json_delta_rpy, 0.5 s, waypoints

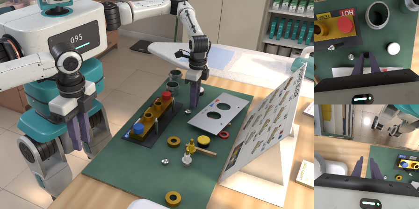R 374 -204 172, 0 0 -100, -20 98 0, 26. L 411 338 27, 0 0 -100, -21 98 0, 20. Base. Camera 944 -594 762, -50 65 -57, 79 62 0

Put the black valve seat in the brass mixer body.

{"right": {"position": {"x": 0.0, "y": 0.1, "z": -0.1}}, "left": {"position": {"x": -19.0, "y": -65.1, "z": 79.8}, "grip": 0.00}}
